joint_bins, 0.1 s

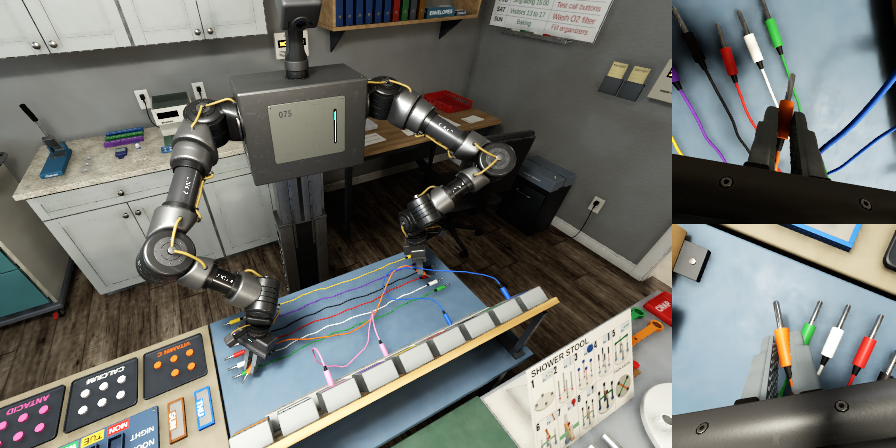R joints 68 26 -121 93 -66 -42 33, 462 -313 60, 24 -35 -91, -77 -63 4, 13. L joints 70 38 -120 122 -68 -50 55, 361 301 114, 23 14 -96, 86 -49 14, 13. Torso joints 929. Base. Camera 954 -229 944, -72 27 -64, 36 93 -1

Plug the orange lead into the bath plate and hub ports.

132 134 125 138 137 131 119 0 128 127 132 137 135 126 124 0 128 128 128 128
